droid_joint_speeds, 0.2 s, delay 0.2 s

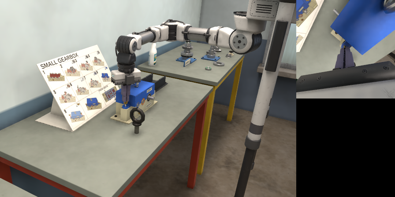R joints 14 88 -92 106 87 -89 -54, 624 305 107, 0 0 -100, -56 -83 0, 2. Torso joints 603. Base. Camera 72 1219 569, 40 -82 -40, -89 -46 5

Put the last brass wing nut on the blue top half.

[-0.01, 0.01, 0.00, -0.01, 0.02, -0.01, 1.91, 1.00, -0.012, 0.000, 0.000, 0.00]
